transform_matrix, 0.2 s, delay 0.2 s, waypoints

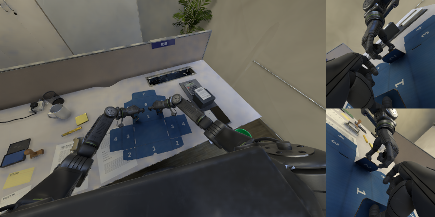R 534 -51 802, 11 36 -93, 28 88 37, 28, tips 14 11 90, 13 68 91, 5 37 62, -8 34 56, -17 33 50. L 532 50 801, 12 -36 -93, -28 88 -37, 29, tips 14 -11 91, 13 -68 91, 5 -36 62, -8 -34 55, -18 -33 50. Base. Camera 122 -16 1458, 54 -13 -83, -23 -97 0
right matrix: -0.953 0.280 0.114 0.534 0.302 0.884 0.357 -0.051 -0.001 0.375 -0.927 0.802; gripper: 0.028; thumb: 0.014 0.011 0.090; index: 0.013 0.068 0.091; middle: 0.005 0.037 0.062; ring: -0.008 0.034 0.056; little: -0.017 0.033 0.050
left matrix: -0.954 -0.277 0.116 0.532 -0.301 0.885 -0.356 0.050 -0.004 -0.375 -0.927 0.801; gripper: 0.029; thumb: 0.014 -0.011 0.091; index: 0.013 -0.068 0.091; middle: 0.005 -0.036 0.062; ring: -0.008 -0.034 0.055; little: -0.018 -0.033 0.050
base: 0.000 0.000 0.000

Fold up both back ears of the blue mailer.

right matrix: -0.952 0.254 0.171 0.533 0.306 0.795 0.524 -0.031 -0.003 0.552 -0.834 0.784; gripper: 0.029; thumb: 0.014 0.010 0.090; index: 0.013 0.068 0.092; middle: 0.005 0.037 0.063; little: -0.018 0.033 0.051
left matrix: -0.954 -0.247 0.172 0.533 -0.301 0.795 -0.527 0.030 -0.006 -0.554 -0.832 0.783; gripper: 0.030; thumb: 0.014 -0.010 0.091; middle: 0.005 -0.036 0.063; ring: -0.009 -0.033 0.056; little: -0.017 -0.033 0.050
